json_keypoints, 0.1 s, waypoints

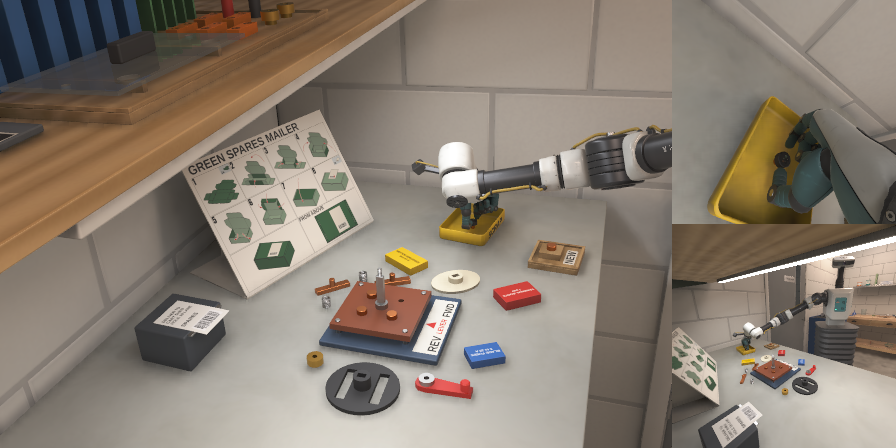R 203 -768 874, -5 4 -100, -73 -68 1, 17, tips 17 25 106, 17 69 108, 6 44 69, -10 40 61, -22 40 54. Base. Camera 805 564 1620, -18 -88 -45, -97 24 -8
{"arm": {"points": [208.7, -773.0, 993.8, 216.5, -755.7, 873.9, 189.5, -780.6, 874.1], "thumb": [17.2, 24.5, 106.3], "index": [17.1, 68.8, 107.6], "middle": [6.3, 43.8, 69.2], "ring": [-9.8, 40.5, 60.6], "little": [-21.8, 40.1, 54.3]}, "base": [0.0, 0.0, 0.000]}

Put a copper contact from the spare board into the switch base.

{"arm": {"points": [209.2, -772.8, 1000.8, 216.9, -755.6, 880.9, 190.2, -780.2, 881.2], "thumb": [17.1, 25.3, 106.2], "index": [17.4, 68.9, 107.5], "middle": [6.3, 43.7, 73.6], "ring": [-9.8, 40.2, 63.5], "little": [-20.9, 39.1, 59.2]}, "base": [0.2, -0.1, 0.001]}
